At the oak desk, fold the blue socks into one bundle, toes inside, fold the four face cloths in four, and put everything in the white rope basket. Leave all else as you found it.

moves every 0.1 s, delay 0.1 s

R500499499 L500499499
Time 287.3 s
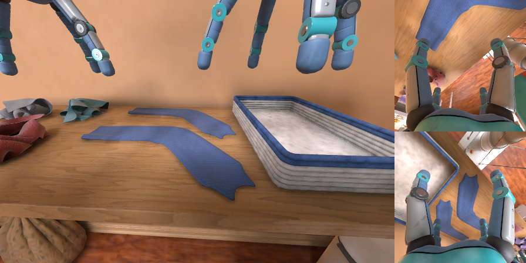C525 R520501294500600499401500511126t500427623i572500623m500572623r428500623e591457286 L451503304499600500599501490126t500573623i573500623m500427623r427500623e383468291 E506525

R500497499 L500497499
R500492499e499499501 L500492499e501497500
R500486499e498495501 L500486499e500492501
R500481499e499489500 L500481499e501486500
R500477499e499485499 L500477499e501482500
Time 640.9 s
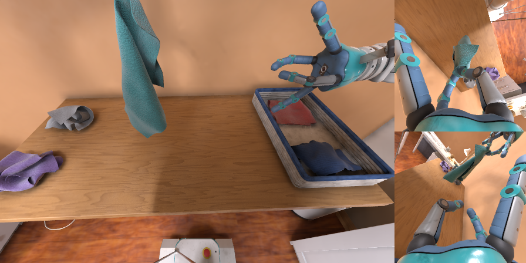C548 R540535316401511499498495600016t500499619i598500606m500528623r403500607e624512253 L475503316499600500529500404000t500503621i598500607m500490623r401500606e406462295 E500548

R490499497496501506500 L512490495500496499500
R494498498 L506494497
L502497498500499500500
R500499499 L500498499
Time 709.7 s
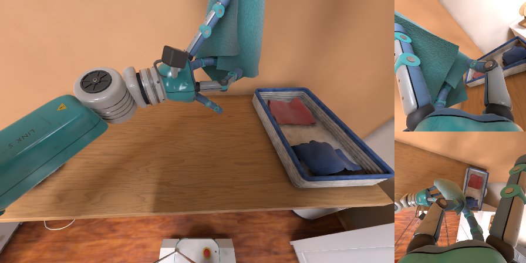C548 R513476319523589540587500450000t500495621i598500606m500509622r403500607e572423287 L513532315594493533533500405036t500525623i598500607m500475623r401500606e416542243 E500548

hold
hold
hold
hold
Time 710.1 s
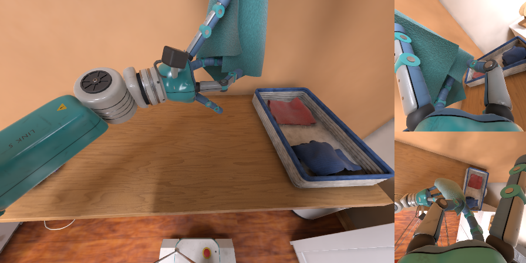C548 R513476319523589540587500450000t500495621i598500606m500509622r403500607e572423287 L513532315594493532533500405036t500525623i598500607m500475623r401500606e416542243 E500548

hold
hold
hold
hold
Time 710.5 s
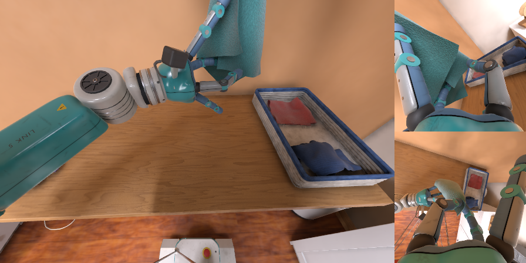C548 R513476319523589540587500450000t500495621i598500606m500509622r403500607e572423287 L513532315594493532533500405036t500525623i598500607m500475623r401500606e416542243 E500548

hold
hold
hold
hold
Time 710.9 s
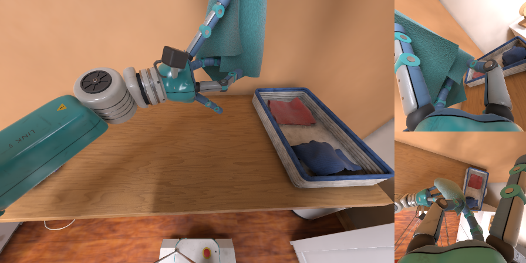C548 R513476319523589540587500450000t500495621i598500606m500509622r403500607e572423287 L513532315594493532533500405036t500525623i598500607m500475623r401500606e416542243 E500548

Lt500488500m500509501
Lt500481498m500512499
Lt500480497m500513498
Lt500482494m500515495
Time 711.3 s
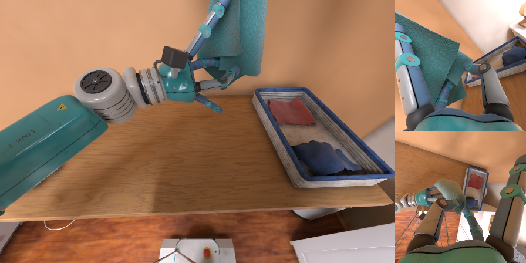C548 R513476319523589540587500450000t500495621i598500606m500509622r403500607e572423287 L513532315594493532533500405016t500512623i598500607m500483624r401500606e416542243 E500548

Lm500515494
Lm500514494
hold
hold
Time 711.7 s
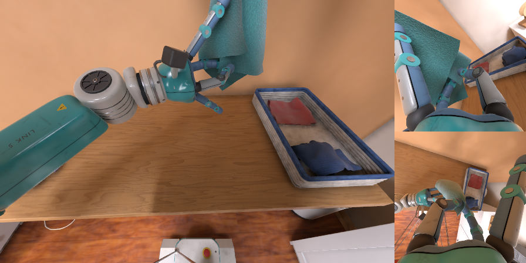C548 R513476319523589540587500450000t500495621i598500606m500509622r403500607e572423287 L513532315594493532533500405000t500502620i598500607m500492621r401500606e416542243 E500548

hold
hold
hold
hold
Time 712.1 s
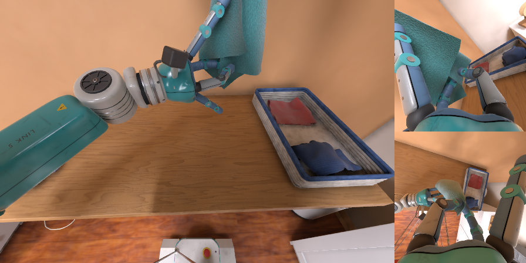C548 R513476319523589540587500450000t500495621i598500606m500509622r403500607e572423287 L513532315594493532533500405000t500503620i598500607m500492621r401500606e416542243 E500548

hold
hold
hold
hold
hold
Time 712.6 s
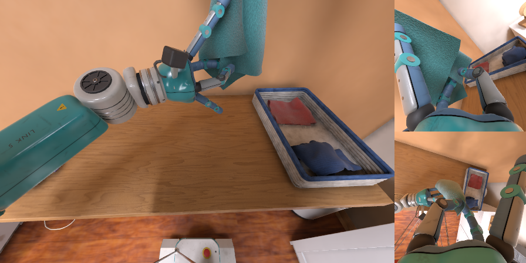C548 R513476319523589540587500450000t500495621i598500606m500509622r403500607e572423287 L513532315594493532533500405000t500503620i598500607m500492621r401500606e416542243 E500548

R500499499499502501500 L501498498
R500499499497504502500 L501499498500501500500
R501500500496505503500 L501499497499501501500
R501500500495507505500 L501499497499501501500
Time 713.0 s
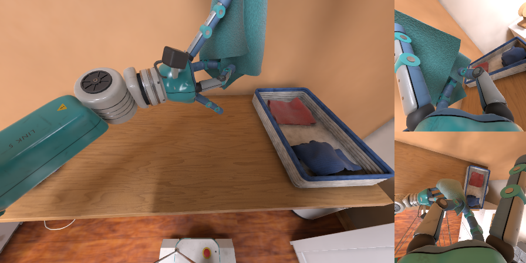C548 R513476319522590536585501447000t500495621i598500606m500509622r403500607e572423287 L513532315595494532532500405000t500503620i598500607m500492621r401500606e416542243 E500548

R501500500494509506500 L501499496500502502500
R501500500494510506500 L501499496500502502500
R501500500494510506500 L500499496500502501500
R501501499493510506500 L500499495500502501500
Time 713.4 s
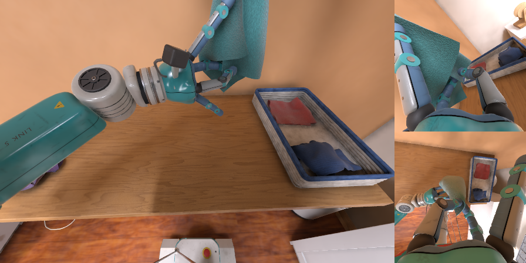C548 R513477319518595525577502436000t500495621i598500606m500509622r403500607e573425288 L513532313595496530530500404000t500503620i598500607m500492621r401500606e414542244 E500548

R501501499493510506500 L501499495499502502500
R501501500494510506500 L501499495499502502500
R501501500494510506500 L500499496500502502500
R501501500493510506500e506503501 L500499496500502501500
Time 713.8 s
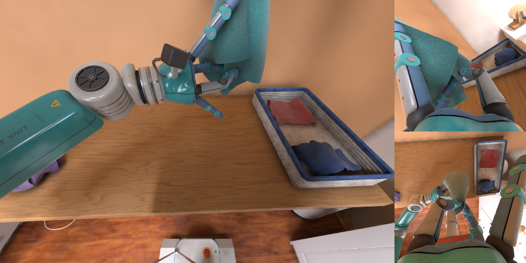C548 R513478319513598513565502424000t500495621i598500606m500509622r403500607e575428290 L514532311596499527527500404000t500503620i598500607m500492621r401500606e413541245 E500548

R501501500494509507500 L500498495500502501500
R501501499495509508500 L500499495500503502500
R502501499495510509500 L500499495500503502500
R502501499496509509500 L500498495499502502500
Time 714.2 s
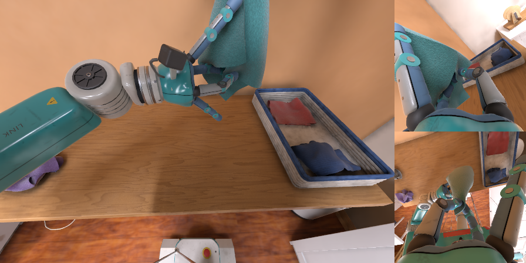C548 R513479319502600503554501416000t500495621i598500606m500509622r403500607e579431290 L514533310597501523523501403000t500503620i598500607m500492621r401500606e411540246 E500548

R502502499496509509500 L499498494499502502500
R501501499496509510500 L499499494500502502500
R501501499496509510500 L499499495500502502500
R502502498496509509500 L498499495500503502500
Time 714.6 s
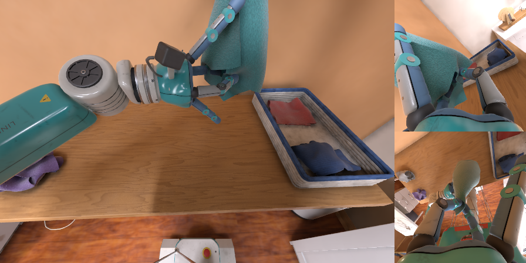C548 R514480319488599498541503409000t500495621i598500606m500509622r403500607e585434291 L513533308598504520520500402000t500503620i598500607m500492621r401500606e409539248 E500548

R502502498496509509500 L498499494
R501502498496509510500 L498498494500502501500
R502501499497509510500 L498498495499502502500
R502501499497509509500 L498499495499503502500
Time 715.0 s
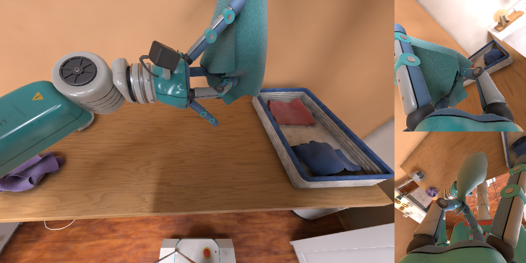C548 R514482318473596494527502404000t500495621i598500606m500509622r403500607e592438290 L512533305598507517517500401000t500503620i598500607m500492621r401500606e408539248 E500548

R502502498497508510500e516505495 L498499495500503502500
R502502497497508511500 L497498496500502503500
R502501497498508511500 L496498496500502503500
R502501497499507511500 L496498495500503503500
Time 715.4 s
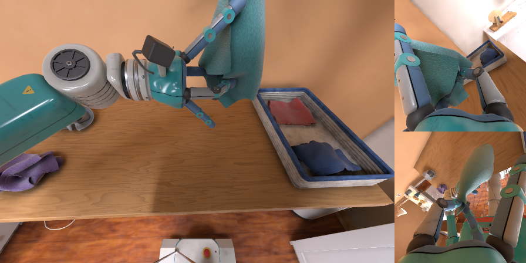C548 R515483318458591495515501401000t500495621i598500606m500509622r403500607e600441288 L511533304599511513513500401000t500503620i598500607m500492621r401500606e405537250 E500548

R503502496499507511500 L494498496500503503500
R503502496499507512500 L493498496500503504500
R503502496500507512500 L492497496500502504500
R503501495500507511500 L492497496499502503500
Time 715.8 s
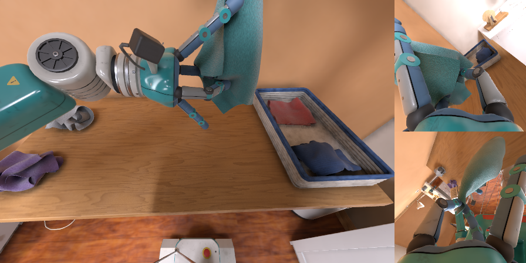C548 R515484317443582499503501400000t500495621i598500606m500509622r403500607e609446284 L508532302598516509509501400000t500503620i598500607m500492621r401500606e402535252 E500548

R503501495500507510500 L492497496499502503500
R502501496499506509500 L492498497500502503500
R502501497499504507500 L494498498500502502500
R502500497500503505500 L496498498
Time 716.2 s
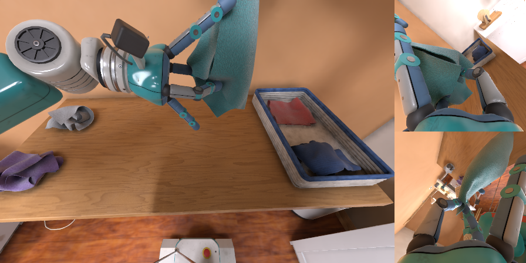C548 R516485315432573505493500400000t500495621i598500606m500509622r403500607e616450280 L505532301598520506506500400000t500503620i598500607m500492621r401500606e398533253 E500548

L498498499500501501500
hold
L500499499
hold
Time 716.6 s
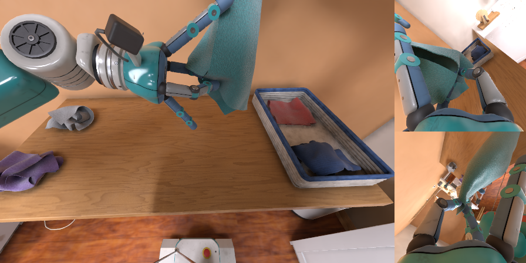C548 R516485315430571506491500400000t500495621i598500606m500509622r403500607e618452279 L504532301598521505505500400000t500503620i598500607m500492621r401500606e397532254 E500548

hold
hold
hold
hold
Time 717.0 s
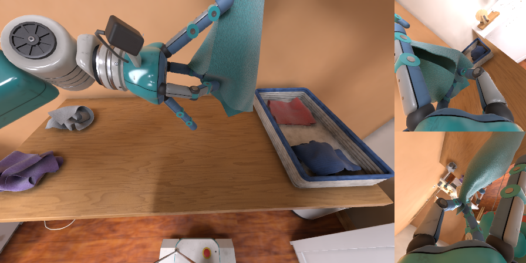C548 R516485315430571506491500400000t500495621i598500606m500509622r403500607e618451279 L504532301598521505505500400000t500503620i598500607m500492621r401500606e397532253 E500548

hold
hold
hold
hold
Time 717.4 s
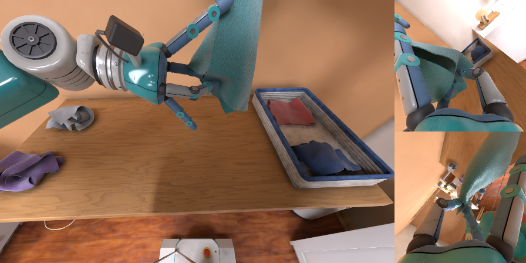C548 R516485315430571506491500400000t500495621i598500606m500509622r403500607e618451279 L504532301598521505505500400000t500503620i598500607m500492621r401500606e397532253 E500548

hold
hold
hold
hold
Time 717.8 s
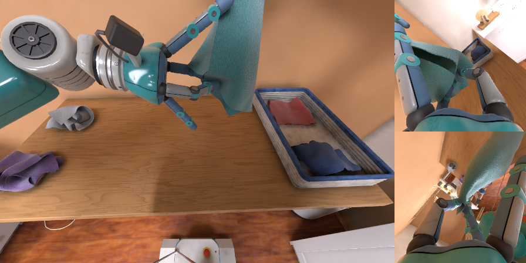C548 R516485315430571506491500400000t500495621i598500606m500509622r403500607e618451279 L504532301598521505505500400000t500503620i598500607m500492621r401500606e397532253 E500548

hold
hold
hold
hold
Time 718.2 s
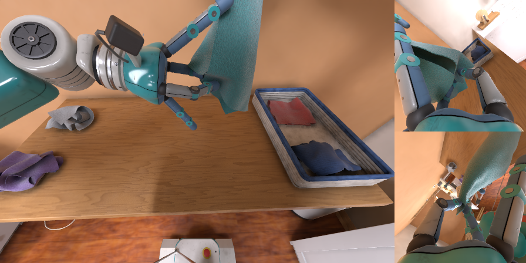C548 R516485315430571506491500400000t500495621i598500606m500509622r403500607e618451279 L504532301598521505505500400000t500503620i598500607m500492621r401500606e397532253 E500548

hold
hold
hold
hold
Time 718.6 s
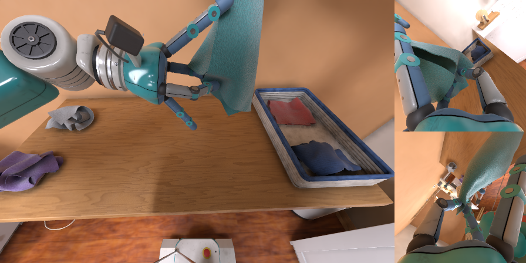C548 R516485315430571506491500400000t500495621i598500606m500509622r403500607e618451279 L504532301598521505505500400000t500503620i598500607m500492621r401500606e397532253 E500548

hold
R501501498 L496498498500500501500
R503504497500499499500 L491498497500501503500
R506507496500498498500 L486497495500502506500
R507509495500497498500 L483496495500502508500
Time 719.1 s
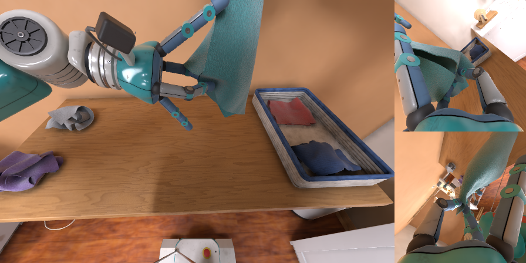C548 R517486314430572505492500400000t500495621i598500606m500509622r403500607e619452278 L501532300597525504504500400000t500503620i598500607m500492621r401500606e395531253 E500548

R508511494500497498500e505502496 L480496495500503509500
R508513493500497497500e503500497 L479495495500503510500
R508515492500498494500 L478493496500502513500
R508516492500499493500 L479492497500501515500
